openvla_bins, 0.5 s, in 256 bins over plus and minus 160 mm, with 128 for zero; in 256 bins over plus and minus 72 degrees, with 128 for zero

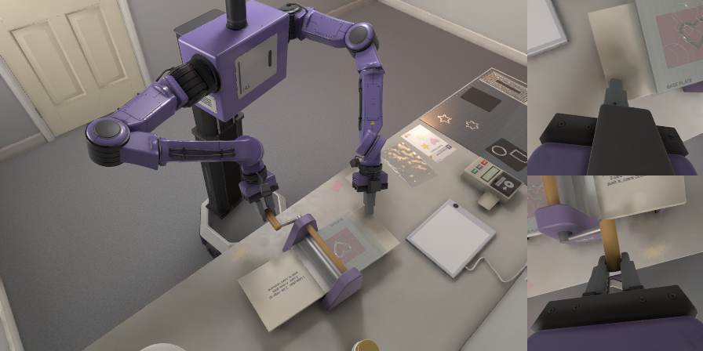R 10 113 990, 25 85 46, -85 42 -32, 22. L 333 108 1071, 8 94 33, -99 11 -7, 0. Camera 1832, 0 -63 -78

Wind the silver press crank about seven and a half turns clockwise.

169 150 195 128 128 128 34 129 127 129 128 128 128 0
